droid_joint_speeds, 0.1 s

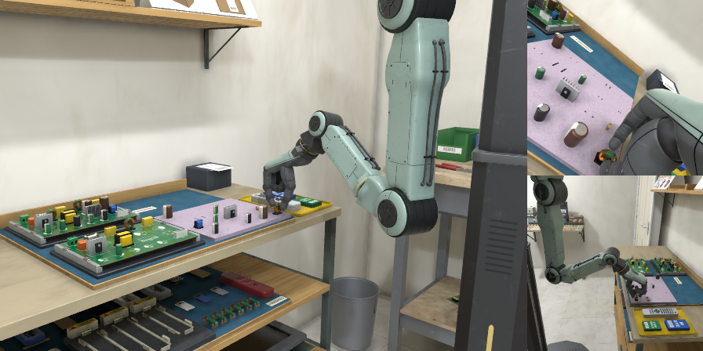R joints 35 -8 129 14 -83 -19, 459 -180 54, 6 -1 -100, 97 -22 6, 8, tips 20 37 148, 21 75 150, 8 53 90, -13 48 80. Torso joints 678. Base. Camera -158 1022 418, 47 -86 -21, -87 -49 1

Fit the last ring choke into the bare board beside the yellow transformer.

[-0.01, -0.01, -0.07, 0.00, 0.07, -0.01, 0.96, 0.000, 0.031, -0.001, 0.000, -0.031, 0.000, 0.000, 0.000, 0.000, 0.000, 0.000, 0.000, 0.000, 0.000, 0.000, 0.00]
